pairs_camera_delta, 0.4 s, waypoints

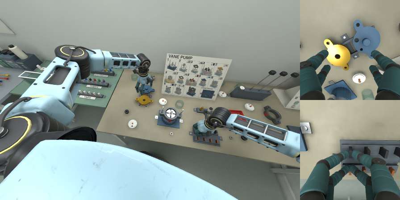R 303 195 619, 0 55 84, 99 12 -8, 1, tips 18 -8 131, 19 10 131, -19 5 131, -19 -7 131. L -39 -87 728, 0 55 84, 63 -65 42, 88, tips 19 52 131, 19 -52 131, -19 -53 131, -19 53 131. Base. Head 21 57. Camera 1444, 0 -55 -84

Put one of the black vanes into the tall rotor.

R: position x=+0 y=-4 z=-7 grip=-1 thumb thumb_x=+0 thumb_y=+15 thumb_z=-8 index index_x=+0 index_y=-24 index_z=-13 middle middle_x=+0 middle_y=-22 middle_z=-14 ring ring_x=+0 ring_y=+22 ring_z=-13 | L: position x=+0 y=+0 z=+0 grip=-1 thumb thumb_x=+0 thumb_y=+0 thumb_z=+0 index index_x=+0 index_y=+1 index_z=+0 middle middle_x=+0 middle_y=+0 middle_z=+0 ring ring_x=+0 ring_y=+0 ring_z=+0 | base forward=+0 left=+0 turn_left=+0.0
